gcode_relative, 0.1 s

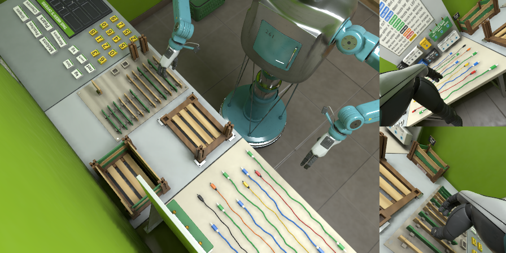R 464 -326 164, 1 -1 -100, 99 -14 1, 41, tips 15 19 124, 24 75 125, 7 75 125. L 407 389 220, 0 0 -100, -100 0 0, 96, tips 15 12 123, 21 -106 124, 4 -106 125. Base. Camera 1031 268 1476, -29 -24 -92, -64 77 0

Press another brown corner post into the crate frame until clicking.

T1 G91 G1 X-1.0 Y-24.0 Z0.1 A0.0 B0.0 C-0.2 S40.9
